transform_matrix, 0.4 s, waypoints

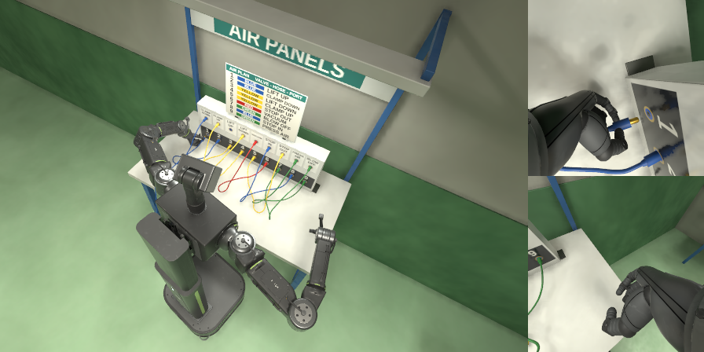R 395 -374 1051, 9 62 -78, 65 -63 -42, 14, tips 14 21 91, 14 58 91, 6 37 63, -8 34 56, -17 33 50. L 529 509 868, 65 -67 -35, 8 -40 91, 4, tips 15 -26 91, 18 -48 92, 6 -38 52, -8 -36 46, -18 -35 42. Base. Camera -244 -444 2212, 50 30 -81, 63 -77 10
right matrix: 0.753 0.652 0.090 0.395 0.472 -0.631 0.616 -0.374 0.458 -0.421 -0.783 1.051; gripper: 0.014; thumb: 0.014 0.021 0.091; index: 0.014 0.058 0.091; middle: 0.006 0.037 0.063; ring: -0.008 0.034 0.056; little: -0.017 0.033 0.050
left matrix: 0.757 0.082 0.648 0.529 0.620 -0.401 -0.674 0.509 0.205 0.912 -0.354 0.868; gripper: 0.004; thumb: 0.015 -0.026 0.091; index: 0.018 -0.048 0.092; middle: 0.006 -0.038 0.052; ring: -0.008 -0.036 0.046; little: -0.018 -0.035 0.042
base: 0.000 0.000 0.000

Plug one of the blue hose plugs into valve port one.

right matrix: 0.753 0.652 0.091 0.394 0.472 -0.631 0.616 -0.374 0.459 -0.421 -0.782 1.051; thumb: 0.014 0.021 0.090; ring: -0.008 0.034 0.055; little: -0.018 0.033 0.050
left matrix: 0.756 0.082 0.649 0.532 0.621 -0.400 -0.674 0.506 0.205 0.913 -0.354 0.867; gripper: 0.000; thumb: 0.017 -0.037 0.087; index: 0.017 -0.036 0.084; ring: -0.009 -0.037 0.046; little: -0.019 -0.035 0.042
